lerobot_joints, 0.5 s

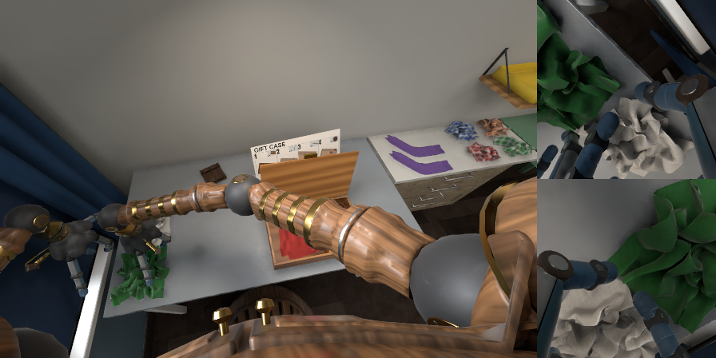R joints -31 58 -81 55 59 -78 -3, 448 393 62, -1 1 -100, 1 100 1, 30, tips 0 -26 177, 141 0 162, 0 23 176, -139 0 164. L joints 101 66 -109 111 60 -83 -75, 447 570 129, 0 0 -100, 1 100 0, 31, tips 0 26 179, 146 0 158, 0 -25 179, -145 0 158. Torso joints 503. Base. Camera 106 -11 936, 55 -11 -83, -19 -98 0
{"right_j1.pos": -31.1, "right_j2.pos": 58.1, "right_j3.pos": -81.2, "right_j4.pos": 54.7, "right_j5.pos": 59.1, "right_j6.pos": -78.0, "right_j7.pos": -2.9, "right_grip.pos": 15, "right_thumb_x.pos": 0.0, "right_thumb_y.pos": -26.1, "right_thumb_z.pos": 176.7, "right_index_x.pos": 140.9, "right_index_y.pos": -0.1, "right_index_z.pos": 162.2, "right_middle_x.pos": 0.4, "right_middle_y.pos": 23.5, "right_middle_z.pos": 176.1, "right_ring_x.pos": -139.1, "right_ring_y.pos": 0.0, "right_ring_z.pos": 163.6, "left_j1.pos": 101.1, "left_j2.pos": 65.6, "left_j3.pos": -108.5, "left_j4.pos": 111.1, "left_j5.pos": 60.1, "left_j6.pos": -82.8, "left_j7.pos": -74.6, "left_grip.pos": 16, "left_thumb_x.pos": 0.0, "left_thumb_y.pos": 25.6, "left_thumb_z.pos": 179.0, "left_index_x.pos": 146.0, "left_index_y.pos": 0.0, "left_index_z.pos": 157.5, "left_middle_x.pos": -0.2, "left_middle_y.pos": -25.4, "left_middle_z.pos": 178.5, "left_ring_x.pos": -145.3, "left_ring_y.pos": -0.1, "left_ring_z.pos": 157.8, "t1.pos": 503.0, "forward.pos": 0.0, "left.pos": 0.0, "turn_left.pos": 0.0}

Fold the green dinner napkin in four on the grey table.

{"right_j1.pos": -35.0, "right_j2.pos": 57.6, "right_j3.pos": -79.8, "right_j4.pos": 47.5, "right_j5.pos": 59.2, "right_j6.pos": -74.2, "right_j7.pos": -5.8, "right_grip.pos": 20, "right_thumb_x.pos": 0.0, "right_thumb_y.pos": -30.1, "right_thumb_z.pos": 178.7, "right_index_x.pos": 145.9, "right_index_y.pos": -0.1, "right_index_z.pos": 158.2, "right_middle_x.pos": 0.4, "right_middle_y.pos": 29.5, "right_middle_z.pos": 179.1, "right_ring_x.pos": -147.0, "right_ring_y.pos": 0.0, "right_ring_z.pos": 156.5, "left_j1.pos": 101.1, "left_j2.pos": 65.6, "left_j3.pos": -108.5, "left_j4.pos": 111.0, "left_j5.pos": 60.1, "left_j6.pos": -82.8, "left_j7.pos": -74.8, "left_grip.pos": 16, "left_thumb_x.pos": 0.0, "left_thumb_y.pos": 26.1, "left_thumb_z.pos": 179.0, "left_index_x.pos": 146.1, "left_index_y.pos": 0.0, "left_index_z.pos": 157.5, "left_middle_x.pos": -0.2, "left_middle_y.pos": -25.8, "left_middle_z.pos": 178.7, "left_ring_x.pos": -145.6, "left_ring_y.pos": -0.1, "left_ring_z.pos": 157.5, "t1.pos": 502.7, "forward.pos": 0.0, "left.pos": -0.1, "turn_left.pos": 0.0}
